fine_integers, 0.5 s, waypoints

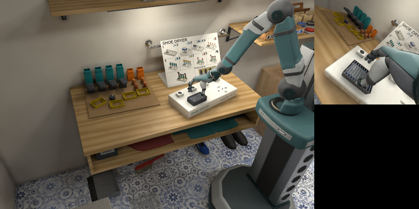R 328 -357 910, 18 5 -98, 34 -94 1, 69, tips 15 5 124, 24 89 126, 7 89 126. Base. Camera 976 650 1751, -30 -73 -62, -93 37 1
32816,-35665,91007,-30591,-5319,-2996,6892,1532,475,12434,2366,8870,12560,688,8864,12574,0,0,0

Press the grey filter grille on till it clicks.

34200,-37345,90847,-30191,-8283,-871,6878,1533,511,12436,2361,8874,12570,683,8932,12572,-17,0,1
